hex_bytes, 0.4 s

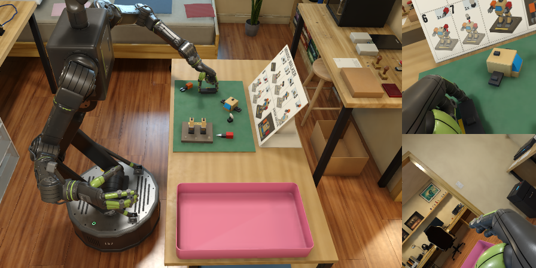R -189 865 638, 85 -4 53, 52 -10 -85, 96, tips 15 -12 123, 21 106 124, 4 106 125, -13 107 122, -28 104 102. L 84 1126 1406, 5 93 -37, -99 1 -11, 48, tips 15 -4 126, 15 -88 127, 6 -45 63, -10 -42 57, -22 -41 51. Base. Camera 1963, 3 72 70, 100 -4 0

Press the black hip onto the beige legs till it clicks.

7FE8027FC800800800000800800800800800800800800800800800800800800800B988F37D67CA7FF83EAA2800800800800800800800800800800800800800800800800800800
